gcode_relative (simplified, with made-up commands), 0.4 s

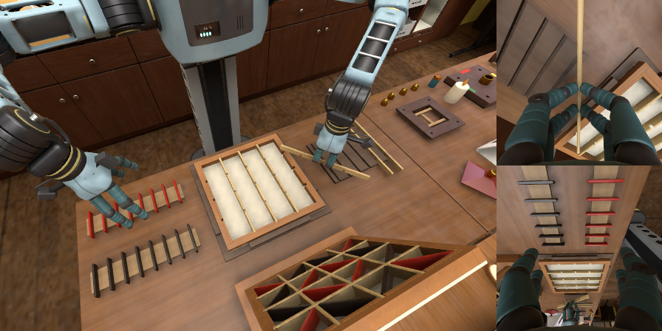R 445 -354 172, 0 30 -95, -100 1 0, 112, tips 19 -66 131, 19 66 131, -19 66 131, -19 -66 131. L 502 137 72, 1 1 -100, 62 -78 0, 0, tips 19 7 130, 19 -8 131, -19 -8 130, -19 7 130. Base. Camera 767 -214 622, -51 22 -83, 42 91 -1

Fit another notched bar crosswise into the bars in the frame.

T2 G91 G1 X9.3 Y-64.5 Z-1.0 A-0.1 B-0.2 C16.4 S0.0
